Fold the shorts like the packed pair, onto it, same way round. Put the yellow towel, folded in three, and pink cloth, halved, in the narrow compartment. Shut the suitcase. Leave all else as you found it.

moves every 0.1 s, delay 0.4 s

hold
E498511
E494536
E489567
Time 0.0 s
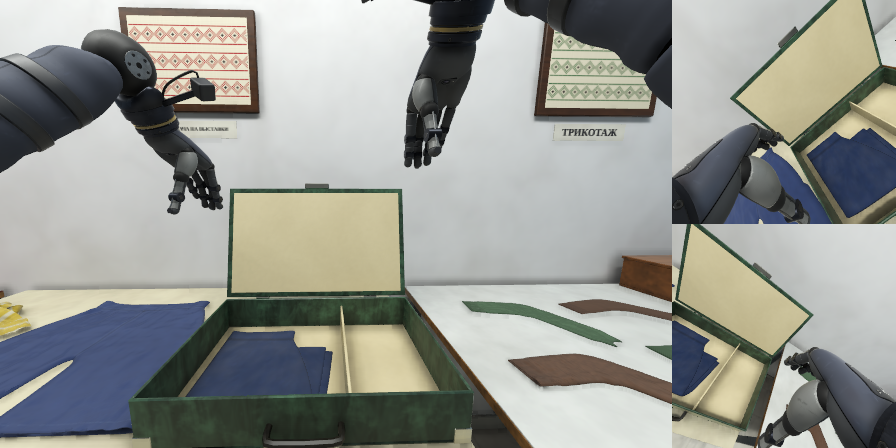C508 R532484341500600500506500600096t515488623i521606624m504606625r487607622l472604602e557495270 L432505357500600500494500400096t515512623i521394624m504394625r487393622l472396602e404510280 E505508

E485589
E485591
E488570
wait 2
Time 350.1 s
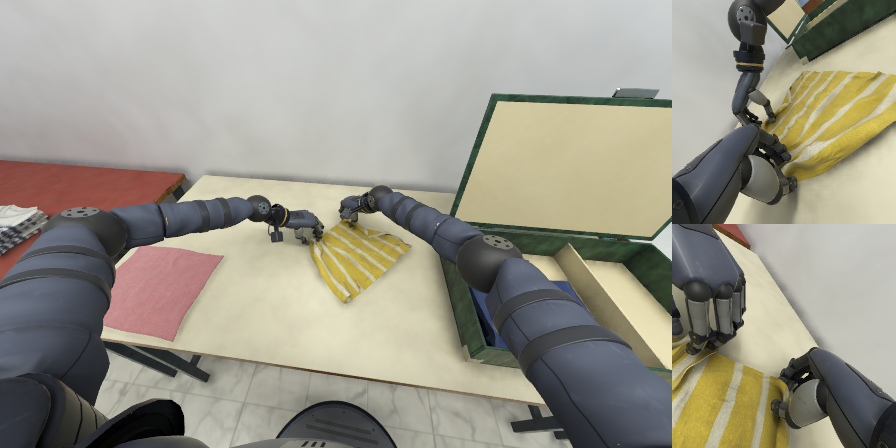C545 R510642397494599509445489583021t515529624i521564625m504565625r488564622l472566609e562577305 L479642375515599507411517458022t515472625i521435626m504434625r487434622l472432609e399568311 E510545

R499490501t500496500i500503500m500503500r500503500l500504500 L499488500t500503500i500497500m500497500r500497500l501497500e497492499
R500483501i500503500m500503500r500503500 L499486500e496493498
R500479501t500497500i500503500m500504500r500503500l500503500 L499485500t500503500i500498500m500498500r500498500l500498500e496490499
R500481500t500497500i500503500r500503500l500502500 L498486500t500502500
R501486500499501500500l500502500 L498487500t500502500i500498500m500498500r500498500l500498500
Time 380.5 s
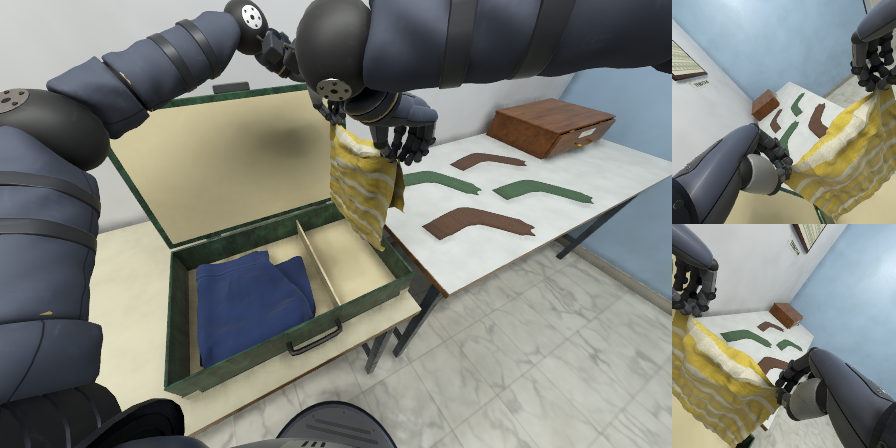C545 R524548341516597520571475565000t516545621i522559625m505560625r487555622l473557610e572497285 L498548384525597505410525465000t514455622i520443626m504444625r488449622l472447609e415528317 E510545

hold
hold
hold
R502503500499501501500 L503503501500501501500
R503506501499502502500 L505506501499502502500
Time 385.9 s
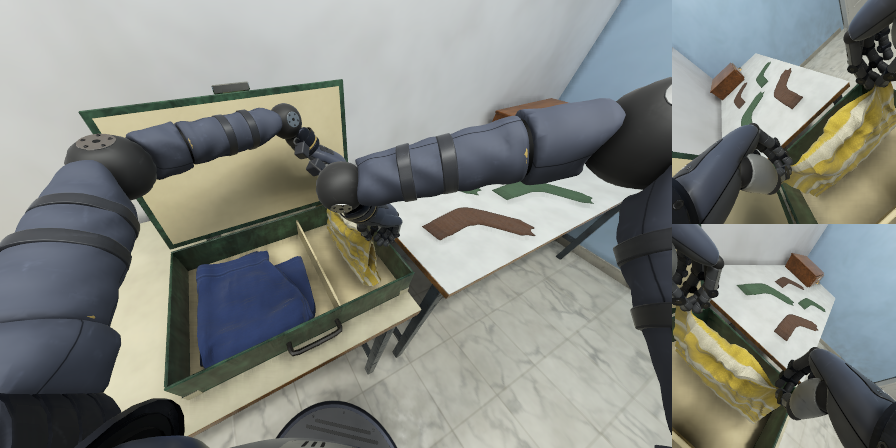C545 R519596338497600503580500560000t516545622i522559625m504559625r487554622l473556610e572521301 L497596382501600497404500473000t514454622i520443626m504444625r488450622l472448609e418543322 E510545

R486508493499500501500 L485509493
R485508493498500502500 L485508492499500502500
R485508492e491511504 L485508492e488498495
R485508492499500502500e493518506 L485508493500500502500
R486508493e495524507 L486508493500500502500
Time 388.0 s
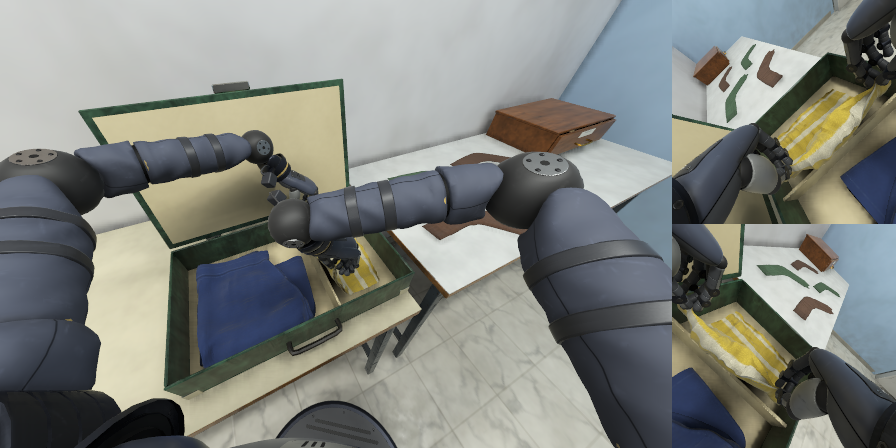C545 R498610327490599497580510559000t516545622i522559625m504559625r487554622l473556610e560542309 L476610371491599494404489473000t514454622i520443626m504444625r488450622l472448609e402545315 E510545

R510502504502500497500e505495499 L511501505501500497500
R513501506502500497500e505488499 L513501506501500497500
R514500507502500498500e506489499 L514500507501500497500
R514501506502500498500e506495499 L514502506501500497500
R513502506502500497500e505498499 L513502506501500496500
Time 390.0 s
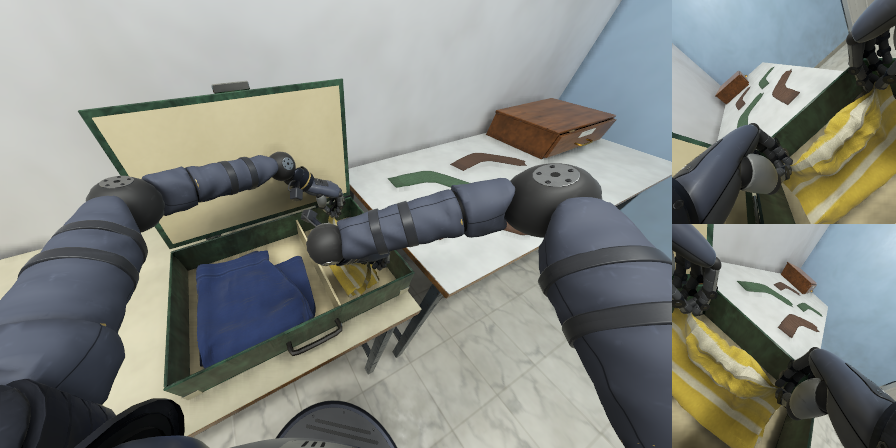C545 R519619338509599511579486559000t516545622i522559625m504559625r487554622l473556610e568545308 L497619382514599500405514473000t514454622i520443626m504444625r488450622l472448609e414559321 E510545

R503503501501500499500 L503503501501499499500
R506506503501501498500 L506506502501499497500
R508509504502501497500 L509509503501500497500
R509510505502501497500 L510510505501499497500
R510510505502501498500 L511510504501499497500
R510510505502501498500 L510510503501499497500
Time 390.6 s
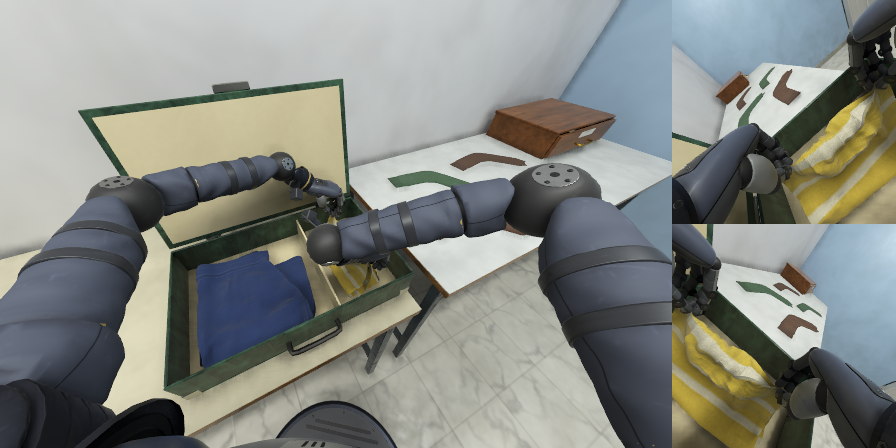C545 R519620338510599512579485559000t516545622i522559625m504559625r487554622l473555610e568546308 L497620382515599501405514472000t514454622i520443626m504444625r488450622l472448609e414560321 E510545

R508510504502501497500e498502500 L508510503501499497500e507508501
R506510504 L507510503501499497500e506506501
R506509504502501498500 L506510502501499497500
R506510503502501497500 L506510502501499497500
R505510503502501497500 L506509502501499497500
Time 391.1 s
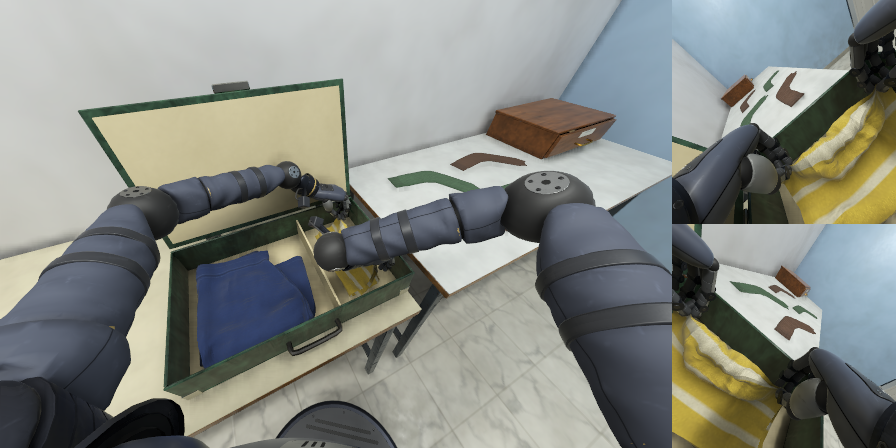C545 R524625341514598515580480557000t516545622i522559625m504559625r487554622l473555610e568549308 L503625384520598503406520471000t514454622i520443626m504444625r488450622l472448609e418565322 E510545

R504510502502501498500 L505510501501499497500
R503510502501501498500 L504510501501499498500
R503510501 L503510501501499498500
R502510501501500498500 L502510501
R502510501 L502511500500500498500
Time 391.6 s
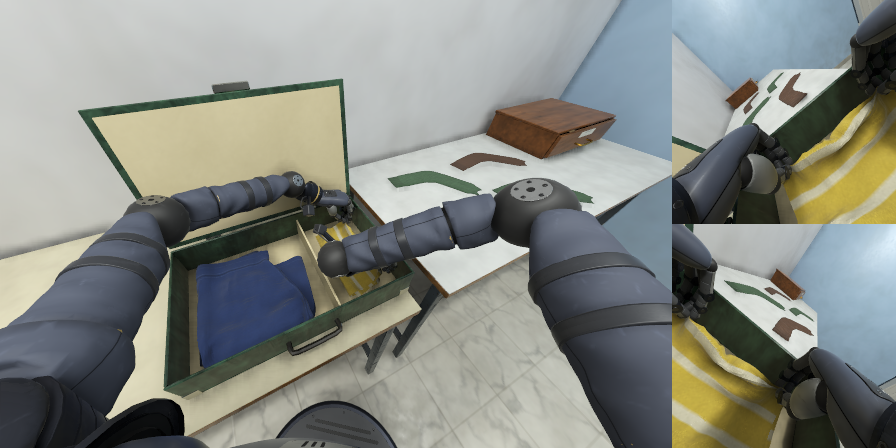C545 R528631343520596518579474555000t516545622i522559625m504559625r487554622l473555610e566552309 L506631386526596505408526470000t514454622i520443626m504444625r488450622l472448609e421570322 E510545

R502511501501500499500 L503510501
R502510501501500499500 L502510501501499499500m500505498
R501508500501500498500e501511499 L501508500501499498500
R501506500501501498500e500514499 L500507500
Re501509499
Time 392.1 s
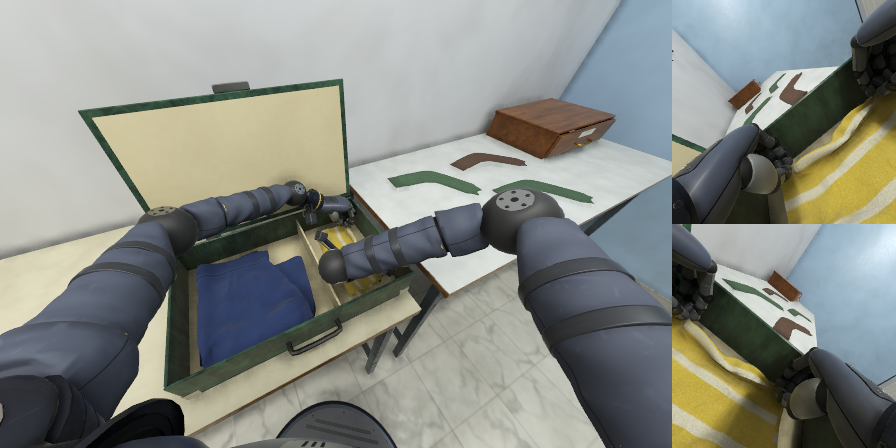C545 R529636344523595519579470554000t516545622i522559625m504559625r487554622l473555610e565556309 L508636386530595506410530470000t514454622i520443626m504444625r488450622l472448609e423576321 E510545

R500501500
hold
hold
Rt501511496
Rt501509497i499490497 Lt503492497i500510497m501503499r500498500l500498500
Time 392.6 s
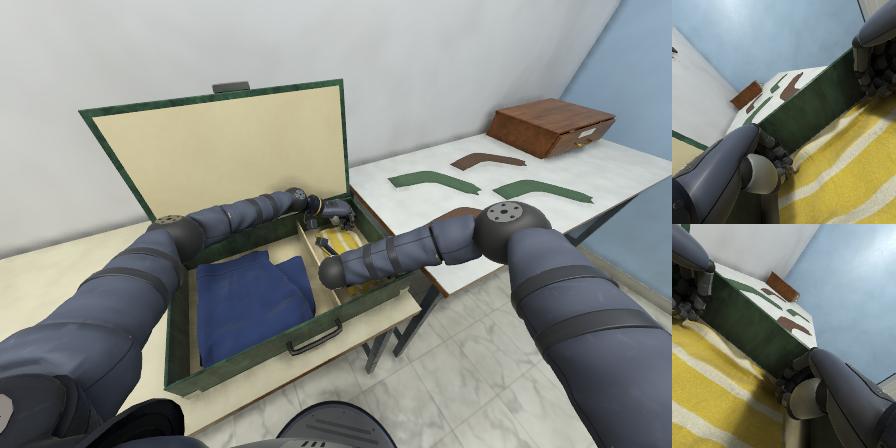C545 R530640344526594521579467553000t516545622i522559625m504559625r487554622l473555610e564561308 L509640387532595507410532469000t514454622i520443626m503444625r488450622l472448609e424580320 E510545

R501500500t501508497i499491497m500496498 L501500500t502502501i501503499m501499500r499494500l500494500
Rt501504499i499492498m500497499r500501500l500502500 Lt501509502i501499500m500497501r500492500l499493500
Rt500496501i499496499m500498499r500503500l500504500 L501500500t501511502i500498499m500497500r500493500l501494500
Rt500491502i499499500m500499500r500505500l500505500 Lt500510501l501496500
Rt500490502l500504500 Lt500504500
hold
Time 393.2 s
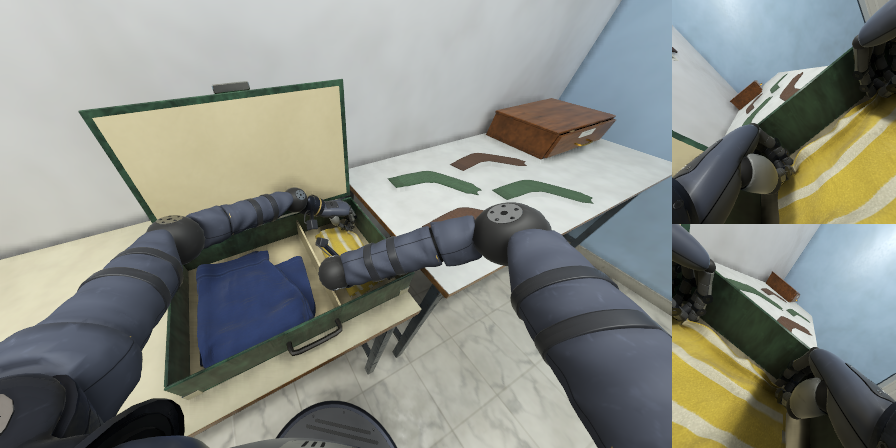C545 R530640344525594521579467553000t516545622i522559626m504559625r487554622l473555610e565562308 L509640387532595507410532469000t514455623i521443626m504444625r488448622l472446609e424580320 E510545

Rt500495501i500503500m500503500r500503500l500503500 Lt500501500i500498500m500498500r500498500l500497500
R501499500 L501499500l500498500
hold
hold
R500500500t500498500i500502500m500502500r500502500l500503500 Lt500502500i500498500m500498500r500498500l500498500
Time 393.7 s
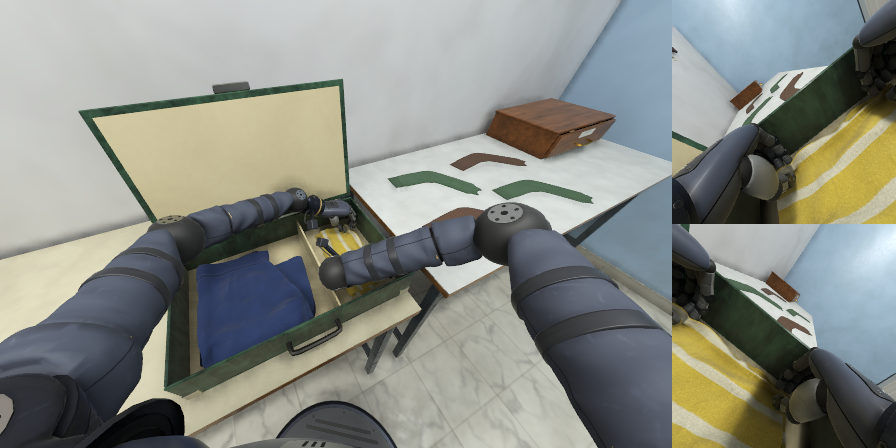C545 R530640344525594521579467553008t515535624i521558626m504558625r487559622l473561610e565562308 L509640387532595507410532469010t515466624i521441625m504441625r488441622l473439609e424580320 E510545

Ri500502500
R501500501 L501500501r500498500l500498500
hold
Rt500497500i500503500m500502500r500503500l500502500 Lt500503500i500497500m500497500r500497500l500497500
Rm500503500 Lr500498500
Ri500502500r500502500 L500499500t500502500
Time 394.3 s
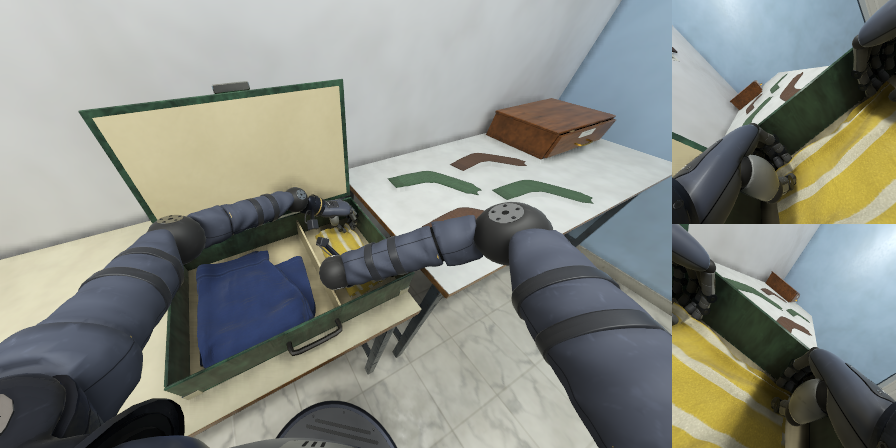C545 R531640345525594521579467553016t515531625i521562625m504562625r487563622l473565610e565561308 L510640387532595507410532469016t515468624i521438625m504438625r488437622l473435609e424580320 E510545

Rm501504501
R501499500 Lm500497500
R501497500 L501498500
R501495500500499501500i500501500m500504500 L501495500t500501500m500497501r500499500
R501492500 L501492500500501501500m500497501
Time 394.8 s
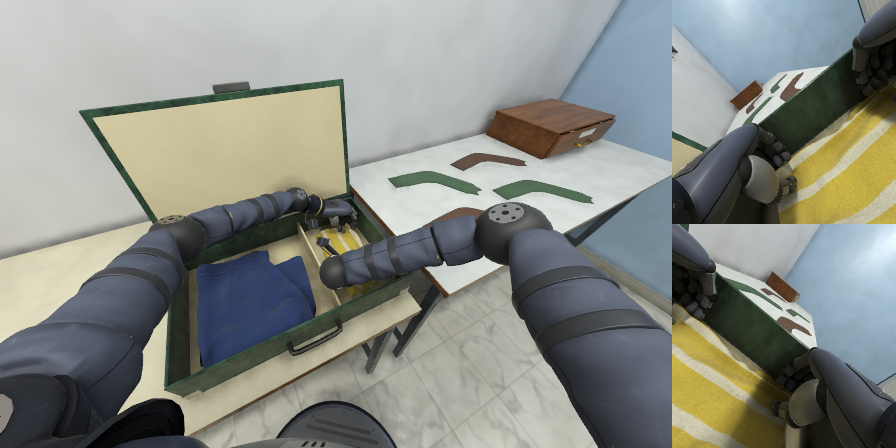C545 R531640345526594521579467552021t515529625i521565625m504563625r487566622l473567610e565561308 L510640387532595507411532469021t515471624i521435625m504436625r488435622l473433609e425580320 E510545

R501490500499500501500t500499500r500501500l500501500 L501489500i500499500m500496501l500499500
R501488500499500501500 L500488500
R500486499t500498500i500501500m499505501r500502500l500502500 L499486500500501501500t500501500i500498500m500496500r500499500l500499500
R500484499499499501500r500501500 L499484500499501502500l500499500
R499481498499499502500i500502500m499505500r500501500e506484500 L498481500499501502500t500502500m500496500r500498500l500498500e496483503
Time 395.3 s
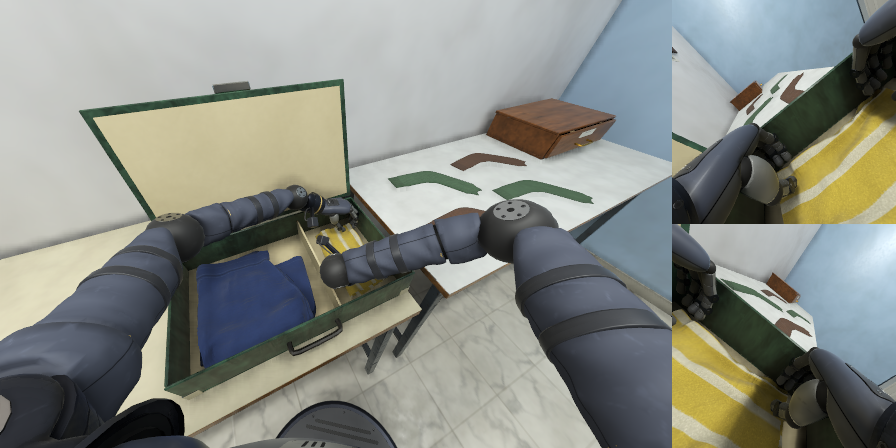C545 R531638344525595521578468553022t515529625i521566625m505565625r487566622l473567610e566560308 L510638387531595507410532469022t515472624i521435625m504435625r488434622l473432609e425579320 E510545

R497478496498499503500i500501500m500501500r500501500 L495478499499501503500m500499500e494481503
R495475494498499502500t500498500i500502500r500502500l500502500 L493475499t500502500i500499500r500498500l500498500e492481502
R495475494499499502500i500501500m500498500 L492474499500501502500e492480502
R495476495499498502500i500502500m500499500r500502500 L492476499499502502500t500502500i500498500r500498500
R496479496498498502500i500501500r500501500 L494479500499501502500r500499500l500499500
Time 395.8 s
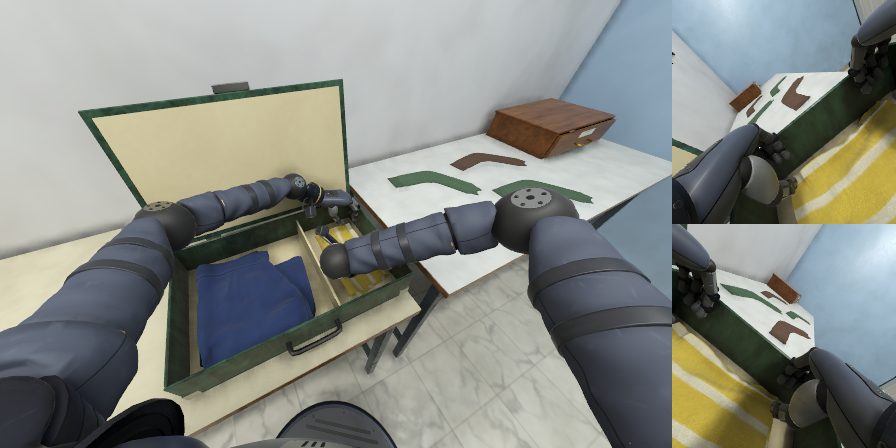C545 R530630344523595520578470554027t515527625i521567625m504570626r487567622l473569610e568555308 L509630387529595506409530471026t515473624i521433625m504431625r488433622l473431609e422573321 E510545

R497483497 L496483500499501502500
R499491498 L498491500
hold
R500500500
hold
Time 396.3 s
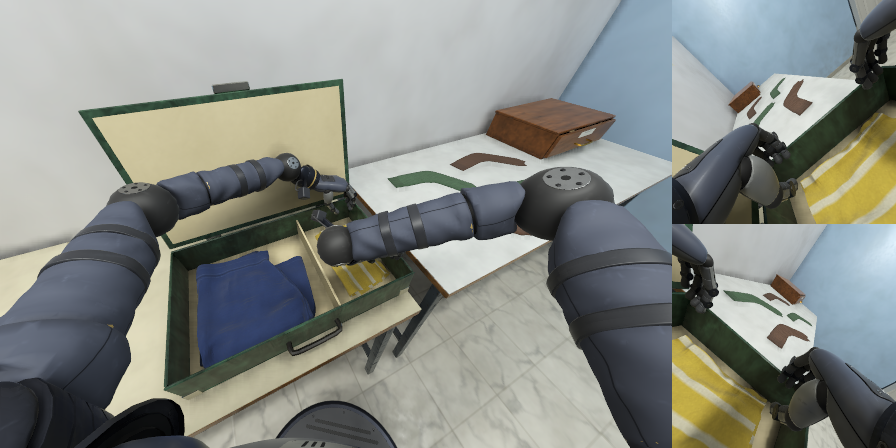C545 R527616341518597518578475557029t515525625i521569626m504569626r487570622l473571610e571546308 L505616387525597504407525472030t514476624i521431625m504431625r488430622l472429609e418563322 E510545

R500499499t500499500i500501500m500501500r500501500l500501500 L500499499500500501500i500499500m500499500r500499500l500499500
R502495497500497501500 L499494497500497501500
R504490496499494501500t500498500l500502500 L497489495500495501500t501501500l500499500
R506485494499493501500 L496485493500494501500
R506483493499493501500i500501500m500501500r500501500 L494483492500494501500t500502500i500499500m500499500r500499500l500499500
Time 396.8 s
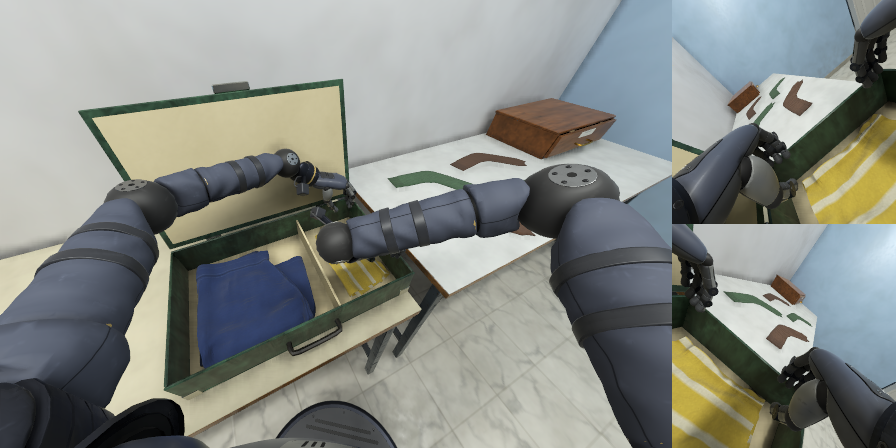C545 R527615341518597517578475557030t515525625i521569626m504569626r487570622l473571610e572545307 L504615387524597503407524473030t514476624i521431625m504431625r488430622l472428609e418562322 E510545

R506481493500494501500e514482493 L494481492500494500500t500501500e486478495
R507481493500494500500t500499500i500501500m500501500r500501500l500501500e514480492 L493480491499493500500t500501500m500499500r500499500l500499500
R507481494499493500500e513478491 L493480490499493501500l500499500
R507482494499493501500t500498500i500501500m500501500r500501500e512474489 L493482489499494501500t500501500i500499500m500499500r500499500l500499500
R507484496499493501500e511479489 L494484489500494501500l500499500
